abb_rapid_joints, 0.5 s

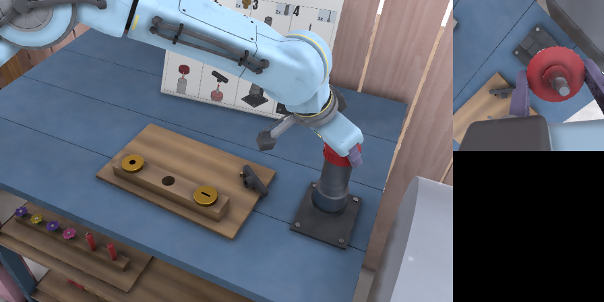R joints 8 59 -21 60 28 47 -53, 793 -195 1001, 49 0 -87, 0 -100 0, 57. Torso joints 584. Camera 385 -581 1483, 34 63 -69, 87 -48 -1
MoveAbsJ [8.0,59.0,-20.5,59.5,28.0,46.6,-53.0], vmax, fine, tool0;
g_MoveTo 56.8;
Set_torso [584.2];

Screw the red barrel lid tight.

MoveAbsJ [-4.3,69.4,-47.9,47.9,23.4,55.0,-1.8], vmax, fine, tool0;
g_MoveTo 47.6;
